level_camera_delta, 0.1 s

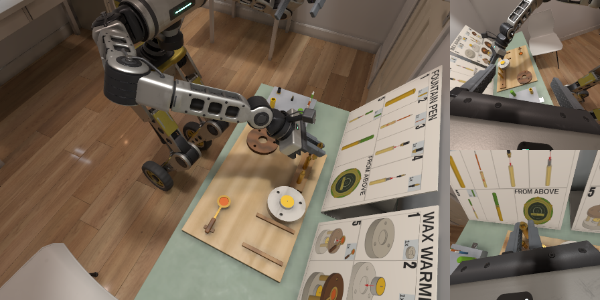R 254 592 423, 82 56 -8, -10 0 -99, 13. L 207 426 776, -47 41 -78, -65 43 62, 110. Camera 747, 1 82 58, 100 -2 0

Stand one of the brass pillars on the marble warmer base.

R483500450500500500487 L500500500
